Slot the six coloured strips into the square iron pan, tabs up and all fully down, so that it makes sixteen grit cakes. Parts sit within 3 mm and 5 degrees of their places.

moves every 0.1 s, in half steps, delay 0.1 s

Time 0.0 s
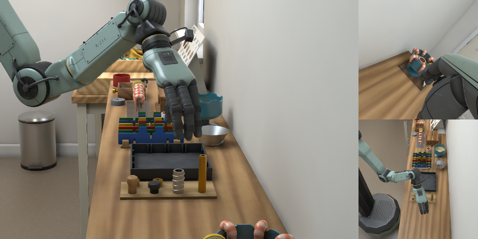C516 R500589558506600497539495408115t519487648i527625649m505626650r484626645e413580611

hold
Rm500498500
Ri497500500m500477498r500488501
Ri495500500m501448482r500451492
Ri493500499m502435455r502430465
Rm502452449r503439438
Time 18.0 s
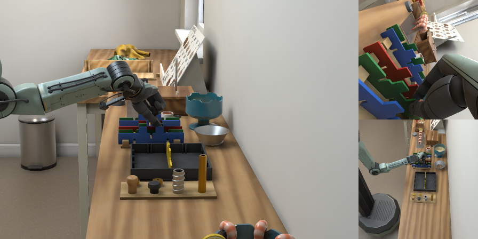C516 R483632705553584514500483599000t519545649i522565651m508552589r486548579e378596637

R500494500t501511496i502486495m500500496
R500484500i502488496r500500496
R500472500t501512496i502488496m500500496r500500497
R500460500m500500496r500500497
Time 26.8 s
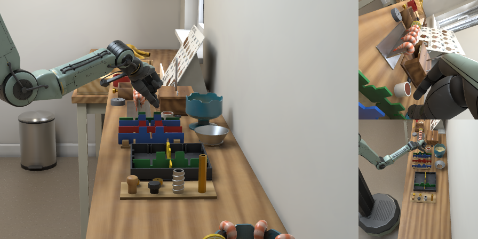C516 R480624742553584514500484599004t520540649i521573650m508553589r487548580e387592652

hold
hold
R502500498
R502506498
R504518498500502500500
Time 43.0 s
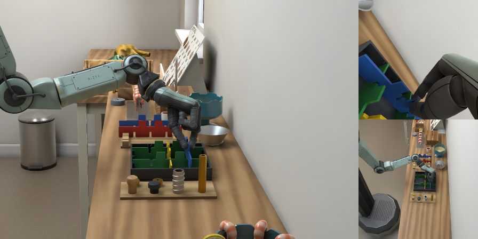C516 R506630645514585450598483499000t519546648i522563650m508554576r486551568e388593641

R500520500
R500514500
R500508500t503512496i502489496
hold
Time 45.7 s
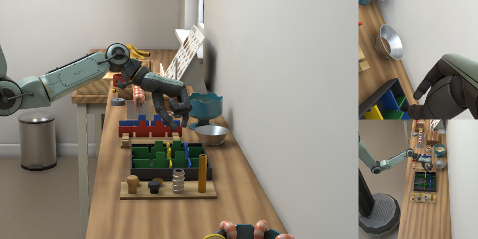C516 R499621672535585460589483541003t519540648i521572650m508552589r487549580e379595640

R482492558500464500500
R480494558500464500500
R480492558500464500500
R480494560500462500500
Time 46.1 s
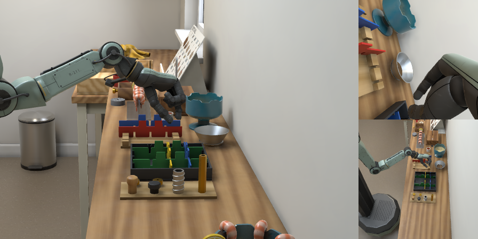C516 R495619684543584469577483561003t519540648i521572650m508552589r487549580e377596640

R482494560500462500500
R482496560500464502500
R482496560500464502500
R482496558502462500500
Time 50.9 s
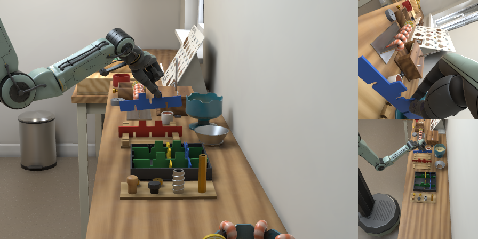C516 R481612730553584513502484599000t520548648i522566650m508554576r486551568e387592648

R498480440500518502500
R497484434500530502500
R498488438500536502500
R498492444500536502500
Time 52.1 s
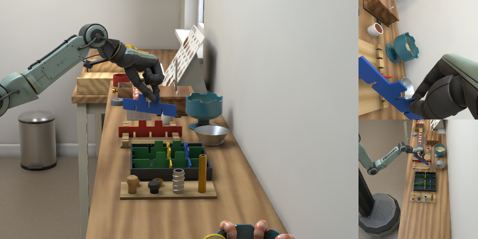C516 R481606690546586479567483573000t520548648i522566650m508554576r486551568e371597638

R500502440500538502500
R502504440500536500500
R502506440500536500500
R502506440500536502500
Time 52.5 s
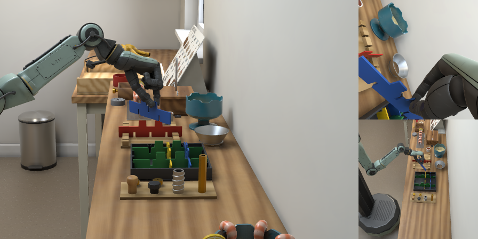C516 R481607675536587467586483548000t520548648i522566650m508554576r486551568e369597636

R502506441500536502500
R502506443500536500500
R503508445500536500500
R503510445502536500500
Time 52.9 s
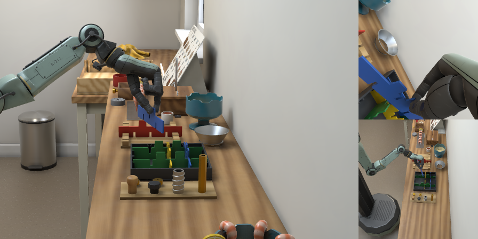C516 R480609662525588460596483523000t520548648i522566650m508554576r486551568e369597636

R502514440502536500500
R501518434500534502500
R500522436500524502500
R501526446500512500500
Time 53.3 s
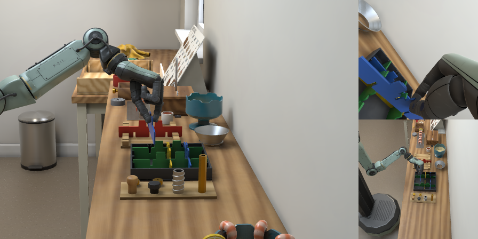C516 R480612649516589457599483501000t520548648i522566650m508554576r486551568e370597636

R499524466
R499518486
R500510496
R500504500
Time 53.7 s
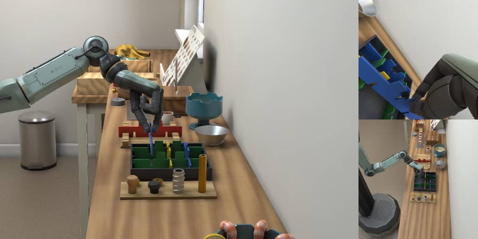C516 R480617643514589456599483498000t520548648i522566650m508554576r486551568e367598633

hold
hold
R500510498500502498500
R500522498
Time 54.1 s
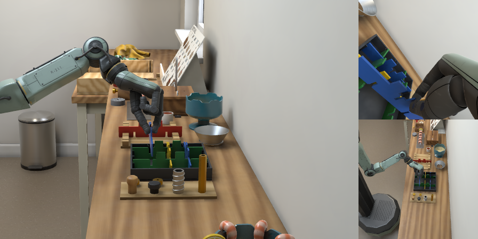C516 R480617643515589456598483498000t520548648i522566650m508554576r486551568e367598633

R500528500
R500530500t503510496r500501499
R500528500
R500522500
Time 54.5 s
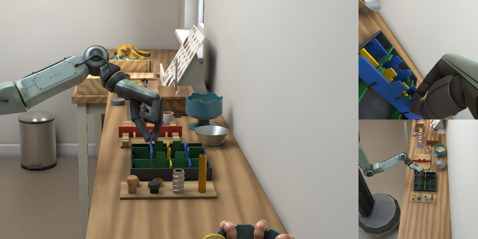C516 R480624643515588456598482497000t520547648i522565650m508554576r486551567e365598633

R500522500
R500524500
R498524500
R498524502
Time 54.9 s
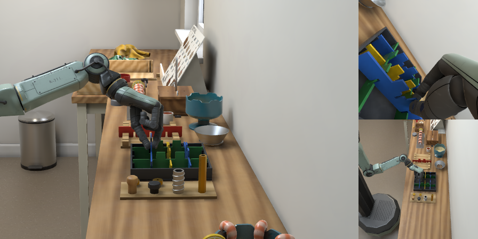C516 R480629642515588455598482497000t519548648i522565650m508554576r486552567e364598632

R500522504500500500500
R501518506
hold
R500510502
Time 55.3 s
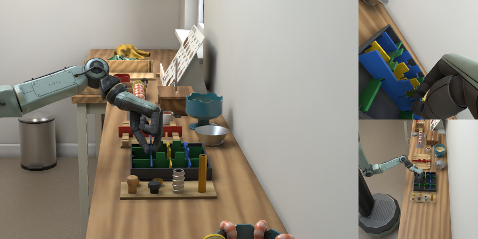C516 R480632643515588455598482497000t518549647i522566650m508554576r486552567e363598632

hold
hold
R500504502
R500498502
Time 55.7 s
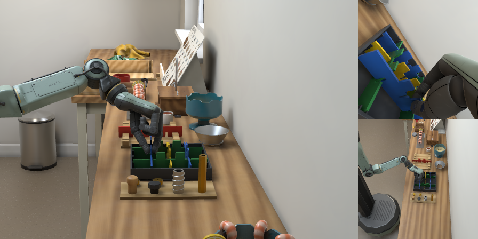C516 R480632643515588455598482497000t518549647i522566650m508554576r486552567e363598632

R500488502
R500476502
R500462502
R500458500t505509498i502489496
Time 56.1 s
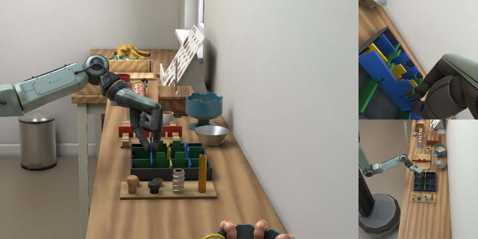C516 R480628643515588456598482497000t519548647i522566650m508554576r486552567e364598632

R500462500
R500470500
R500480500
R500488500
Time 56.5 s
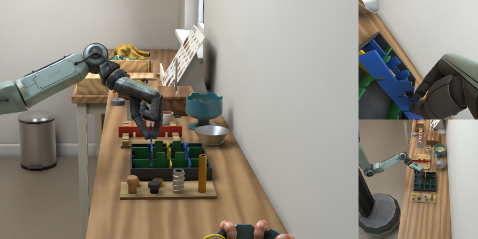C516 R480620643515588456598482497000t519548648i522566650m508554576r486552567e366598633

R500494500
hold
hold
hold
R500504502494500501500
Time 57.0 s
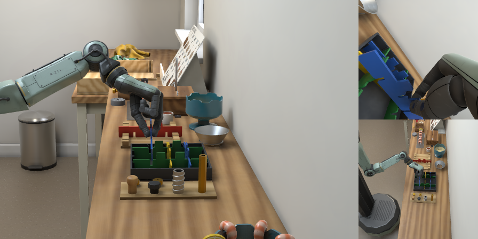C516 R480619643515588455598482497000t519548648i522566650m508554576r486552567e366598633

R498508504486498503500
R499514506482496504500
R499518508484496504500
R498522504490498503500
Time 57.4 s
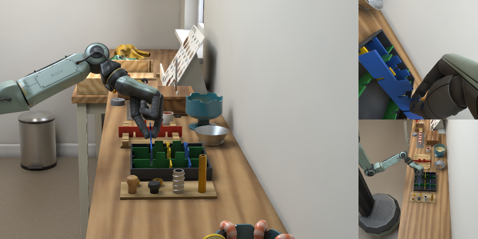C516 R480622644514584447599484500000t519548648i522566650m508554576r486552567e367598634

R500520502
R500520500
R500520498
R500522498
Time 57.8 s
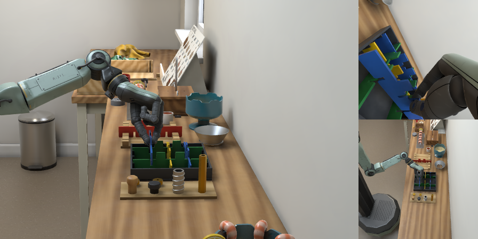C516 R480625644513582445599485501000t519548648i522566650m508554576r486552567e367598634

R500524500
R498526502
R498524502
R500518500t505510497
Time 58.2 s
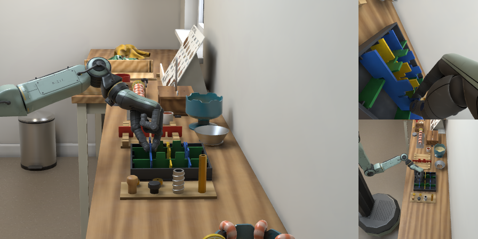C516 R480631644513582445599485501000t519548648i522566650m508554576r486552567e365598633

R500514500
R500508500
hold
hold
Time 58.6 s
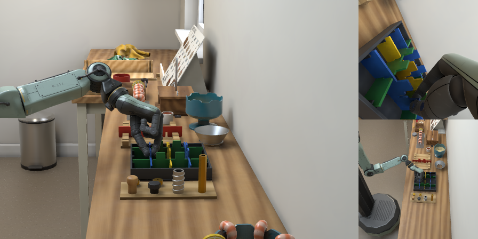C516 R480634644513582445599485501000t520548648i522566650m508554576r486552567e365598633

Rt503505499i501495498
R500500500t499500500i500499500
Rt500499500i500501500
hold
Rt501499500i500501500
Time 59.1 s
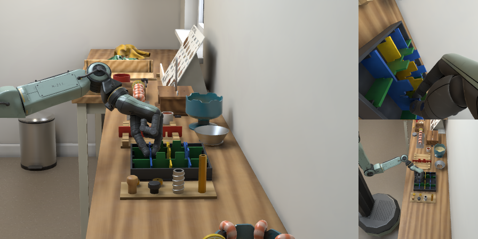C516 R480634644513582445599485501000t519547648i522567651m508554576r486552567e365598633

Rt501499500i500501500
Rt500495500i499505500m500500501r500500501
Rt500495500m500500502r500498506
Rm500499509r500497508
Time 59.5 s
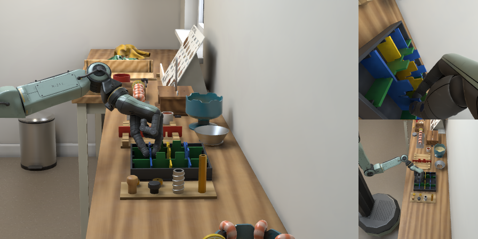C516 R480634644513582445599485501000t519544648i522570650m508554576r486552568e365598633

Rm500499506r500497508
R500494502t500499500m500497506r500499506
R500486504t500499500m500500506r500500505
R500474516500498500500m500500506
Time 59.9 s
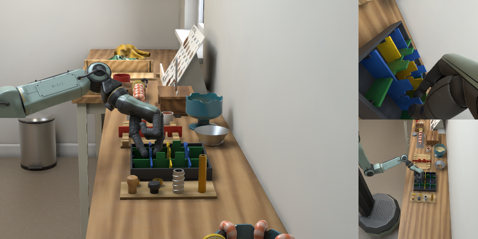C516 R480634644513582445599485501002t519541648i521573650m508552583r487548576e365598633

R501462534500492500500
R501460548500484500500
R499466554500474500500
R499476552500466500500
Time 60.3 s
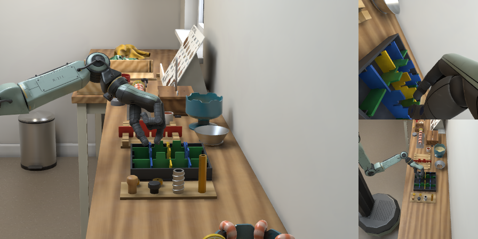C516 R480626651517582446599485508003t519540648i521573650m508552589r487549579e367598634

R499482548502462500500
R499486546502460500500
R498488544502462500500
R501488546502462500500
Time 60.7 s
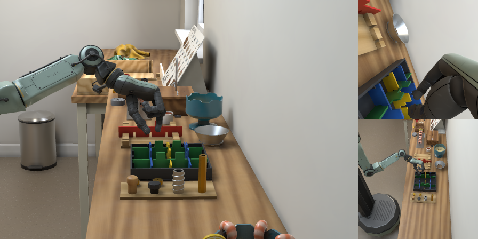C516 R480622662531582453593485534003t519540648i521573650m508552589r487549580e364598633

R501488548502462500500
R501490548502462500500
R501492550502460500500
R501492550502460502500
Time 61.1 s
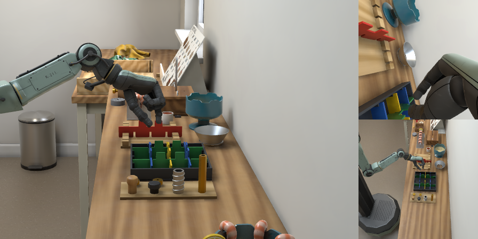C516 R481619673543583464579485559003t519540648i521573650m508552589r487549580e362598632

R501492550502462502500
R503494550502462500500
R503496548502462500500
R501498548502462502500
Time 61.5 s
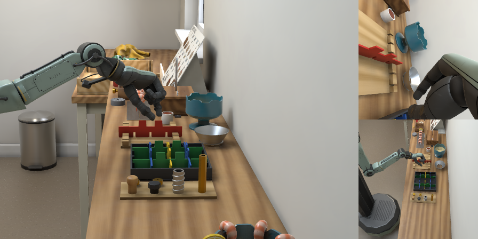C516 R482618687552583480556484582003t519540648i521573650m508552589r487549580e365598633

R503498546502462502500
R502500544502462502500
R502502544502460502500
R505504546502462502500
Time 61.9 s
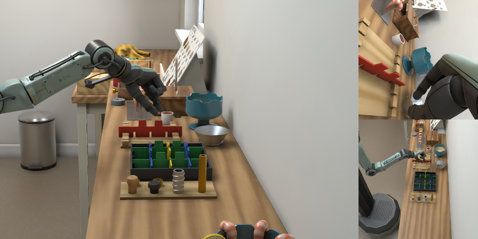C516 R482617696555583494533484593003t519540648i521573650m508552589r487549580e370597635

R503506548502462502500
R503512552502468502500
R505522554500478502500
R502528542500488502500
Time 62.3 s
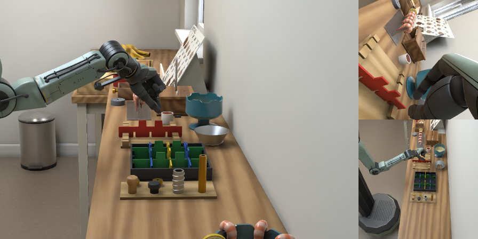C516 R483619708554584510507483598003t519540648i521573650m508552589r487549580e378596638

R500526522
R499518506
hold
hold
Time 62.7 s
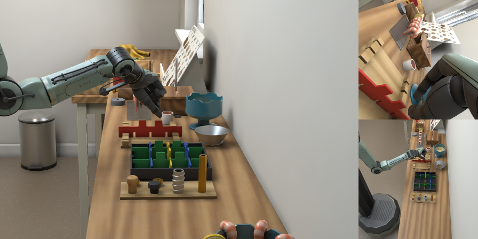C516 R483624714553584513502484599003t519540648i521573650m508552589r487549580e380595640

hold
hold
R500510502500498500500
R500522502
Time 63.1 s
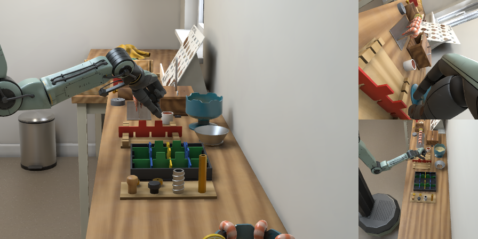C516 R483624714553584513502483599003t519540648i521573650m508552589r487549580e380595640

R500528500
R500528500t500501500i500498500
R500522500t500504500i500494500
R500518500
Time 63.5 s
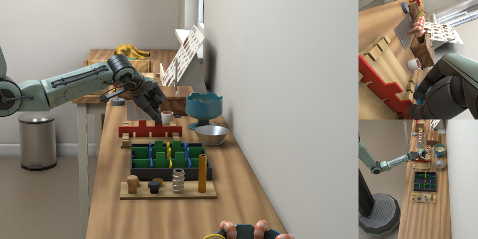C516 R483630714552584514501483599003t519540648i521572650m508552589r487549580e380595640

R500510500t500504500i501494500
Rt500504500i501494500
Rt500504500
Rt501500500i500497499
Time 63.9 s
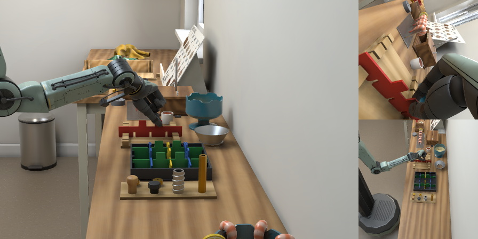C516 R483632714552584514501483599000t519545649i522565651m508552589r487549580e380595640

Rt501504498i501493497m500500499r500500499
Rt501509497i502489496m500500496r500500496
R500494500t501513496i502488496
R500486500t501512496i502489496m500500496r500500496
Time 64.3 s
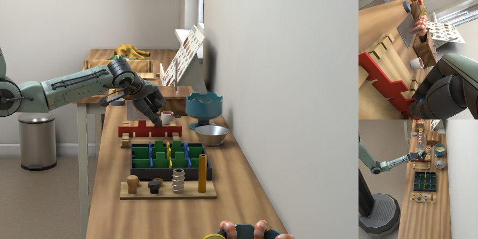C516 R483632714552584514501483599000t520545648i522563650m508552587r487549577e380595640

R500472500t501512496m500500496r500500497
R500460500i502488496m500500496r500500497
R500448500m500500496r500501497
R500438500
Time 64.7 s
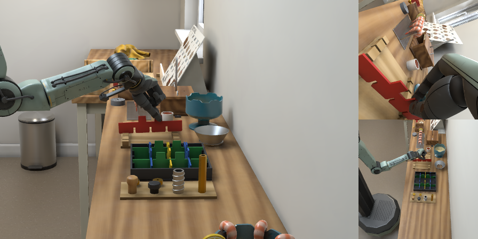C516 R483625714552584514501483599000t519546648i522563650m508552582r487549573e381595640

R500444500m500500496r500501497
R500458500
R500478500m500501497r500501497
hold
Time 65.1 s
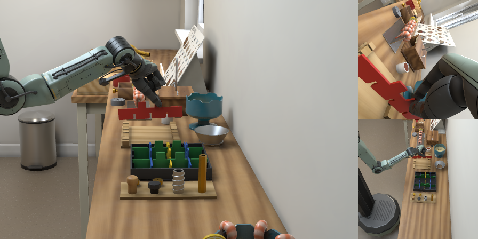C516 R483614714553584514501483599000t519546648i522563650m508552577r486550570e383595641

R502498500
Rm500501499r500501499
hold
hold
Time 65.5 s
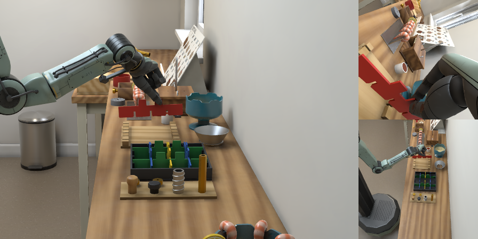C516 R483614714552584514501483599000t519546648i522563650m508554576r486551568e383594641

R500494496
R503488488
R507486471
R512486455
R518488434502500502500
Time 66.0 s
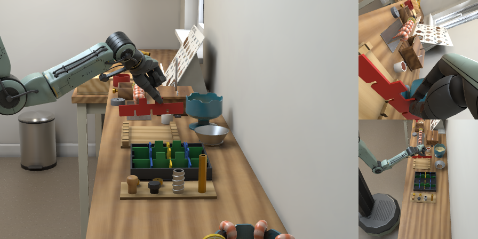C516 R484612710553584514501483599000t519546648i522563651m508554576r486552568e383595640

R522492417
R523496409500500502500
R525500405500500504500
R525502405
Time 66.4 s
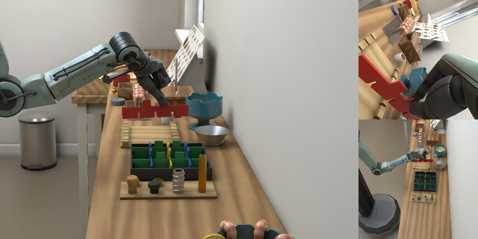C516 R489610692552584515501482598000t519546648i522563650m508554576r486552568e385594635

R525504405500502502500
R527506405500502502500
R527508405
R525512407500500504500
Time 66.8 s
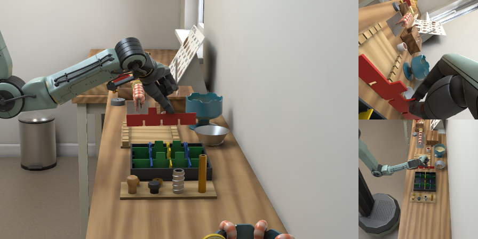C516 R494611671550585516502481598000t519546648i522563651m508554576r486552568e389594630

R522514415
R517518430t503512496
R513520446
R509516469
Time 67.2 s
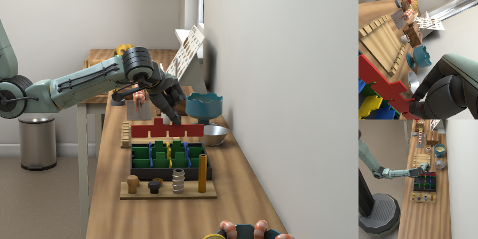C516 R498615653549586517502480598000t520546648i522563650m508554576r486552568e393592625

R505514485
hold
hold
hold
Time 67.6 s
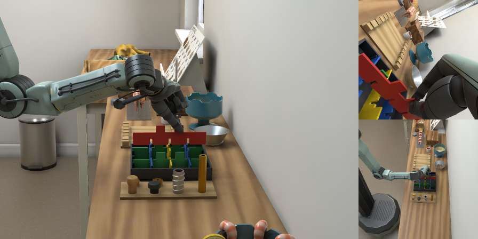C516 R499617650549586516502480598000t520546648i522563650m508554576r486552568e393592624

R500512500
R500522500498500500500
R498528502
R498530502
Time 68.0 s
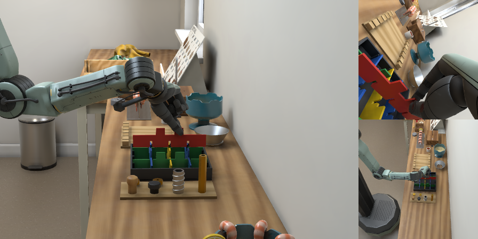C516 R499620650549586515502481598000t520546648i522563650m508554576r486552568e392592625

R500526500
R500522498
R500522498
R500522500
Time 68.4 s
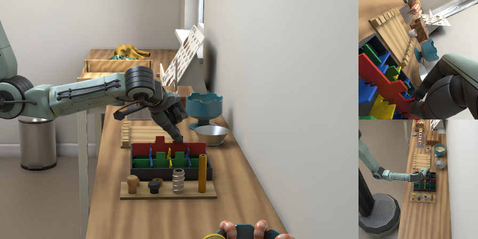C516 R499626650549586515502481598000t520546648i522563650m508554576r486552568e391593625

R498524500
R498524500
R498520500
R500514500
